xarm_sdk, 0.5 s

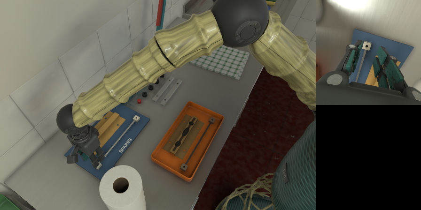R 831 62 76, -1 0 -100, 94 -33 -1, 36. Base. Camera 520 365 832, 15 -60 -78, -97 -23 -1
arm.set_servo_cartesian([831.2, 61.6, 76.0, -179.3, 0.2, 70.8])
arm.set_gripper_position(276)
base.move(0.0, 0.0, 0.0)

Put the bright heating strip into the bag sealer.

arm.set_servo_cartesian([829.3, 63.4, 66.6, -179.6, 0.1, 70.8])
